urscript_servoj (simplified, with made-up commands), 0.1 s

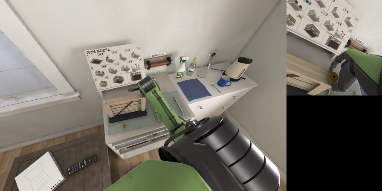R joints 11 20 119 -97 32, 495 -289 232, 0 -1 -100, 86 -50 1, 14, tips 3 26 124, 27 65 126, 7 45 69, -10 42 61. Torso joints 893. Base. Head -33 52. Camera 113 -41 791, 52 -34 -79, -55 -84 0
servoj([0.1837, 0.3430, 2.0697, -1.6952, 0.5583])
rq_move(217)
set_thumb([0.003, 0.026, 0.124])
set_index([0.027, 0.065, 0.126])
set_middle([0.007, 0.045, 0.069])
set_ring([-0.010, 0.042, 0.061])
set_torso([0.893])
set_base([0.000, 0.000, 0.0000])
set_head([-0.5772, 0.9061])

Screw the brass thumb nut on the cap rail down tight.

rq_move(245)
set_thumb([0.000, 0.034, 0.124])
set_index([0.030, 0.057, 0.125])
set_middle([0.007, 0.045, 0.068])
set_base([0.000, 0.000, 0.0002])
